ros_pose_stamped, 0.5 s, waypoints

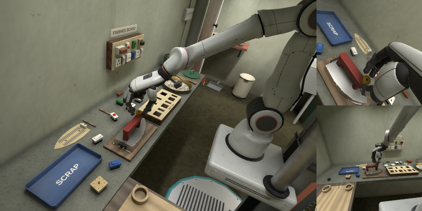R 537 123 143, 0 0 -100, 90 44 0, 32, tips 21 41 176, 34 94 178, 9 94 178, -14 57 94, -30 55 85. Camera 256 733 642, 26 -79 -56, -89 -41 17
pose: {position: {x: 0.5373, y: 0.1235, z: 0.1429}, orientation: {x: 0.528, y: 0.849, z: 0.001, w: 0.001}}
gripper: {position: 0.0316}
thumb: {thumb_x: 0.0214, thumb_y: 0.0412, thumb_z: 0.1762}
index: {index_x: 0.0337, index_y: 0.0941, index_z: 0.1780}
middle: {middle_x: 0.0090, middle_y: 0.0941, middle_z: 0.1780}
ring: {ring_x: -0.0138, ring_y: 0.0572, ring_z: 0.0939}
little: {little_x: -0.0302, little_y: 0.0554, little_z: 0.0845}

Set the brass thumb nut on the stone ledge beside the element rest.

pose: {position: {x: 0.5349, y: 0.1231, z: 0.1419}, orientation: {x: 0.545, y: 0.838, z: 0.001, w: 0.001}}
gripper: {position: 0.0215}
thumb: {thumb_x: 0.0217, thumb_y: 0.0462, thumb_z: 0.1769}
index: {index_x: 0.0336, index_y: 0.0891, index_z: 0.1780}
middle: {middle_x: 0.0090, middle_y: 0.0891, middle_z: 0.1780}
ring: {ring_x: -0.0138, ring_y: 0.0573, ring_z: 0.0940}
little: {little_x: -0.0299, little_y: 0.0556, little_z: 0.0837}
